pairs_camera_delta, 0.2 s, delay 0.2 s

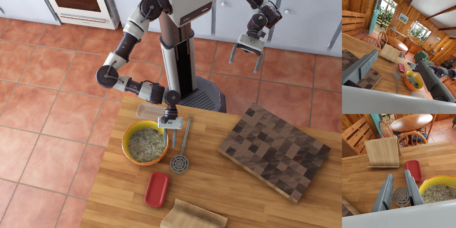R -7 152 1560, -4 100 3, -99 -4 11, 28. L 314 -211 1477, -34 88 -33, -93 -36 0, 104. Camera 1679, -9 -45 -89

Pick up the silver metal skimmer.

R: position x=+40 y=-21 z=+95 rotation rx=+2.9 ry=+2.9 rz=+3.3 | L: position x=+0 y=+0 z=+0 rotation rx=-0.1 ry=+0.0 rz=+0.0
